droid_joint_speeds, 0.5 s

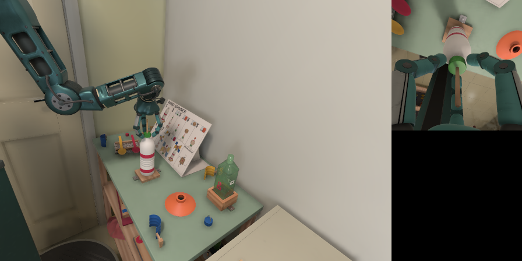R joints 57 13 98 43 -113 96, 331 -262 220, 0 0 -100, -72 -69 0, 37, tips 0 -27 153, 23 13 153, -23 13 153. Torso joints 836. Base. Camera -305 -602 587, 88 19 -43, 26 -96 11

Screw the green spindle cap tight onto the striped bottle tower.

[0.00, 0.00, -0.01, 0.00, 0.02, 0.01, 0.82, 0.000, 0.013, -0.001, -0.009, -0.006, 0.000, 0.010, -0.006, 0.000, 0.000, 0.000, 0.000, 0.000]
